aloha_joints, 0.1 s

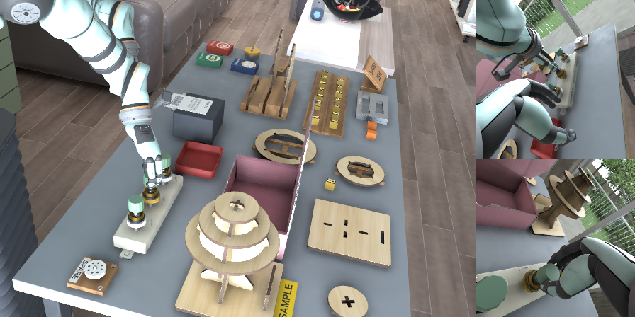R joints 123 16 -134 86 129 -78 166, 503 -89 102, 0 0 -100, 39 -92 0, 21, tips 12 21 104, 20 56 105, 5 55 105. L joints 61 60 -53 120 93 -71 30, 432 101 148, 0 0 -100, -51 86 0, 47, tips 13 -9 104, 20 -69 105, 5 -69 105. Torso joints 292. Camera 604 -873 732, 7 81 -58, 99 -2 10
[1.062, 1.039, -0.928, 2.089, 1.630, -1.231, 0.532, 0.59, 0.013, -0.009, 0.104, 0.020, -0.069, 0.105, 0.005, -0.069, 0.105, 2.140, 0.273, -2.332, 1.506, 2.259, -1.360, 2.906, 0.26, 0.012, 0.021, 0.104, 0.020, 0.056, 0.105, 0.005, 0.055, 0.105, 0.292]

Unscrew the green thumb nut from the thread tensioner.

[1.062, 1.039, -0.928, 2.088, 1.630, -1.231, 0.531, 0.59, 0.013, -0.009, 0.104, 0.020, -0.069, 0.105, 0.005, -0.069, 0.105, 2.148, 0.390, -2.302, 1.713, 1.826, -1.176, 2.737, 0.08, 0.014, 0.040, 0.098, 0.019, 0.045, 0.103, 0.005, 0.045, 0.101, 0.292]
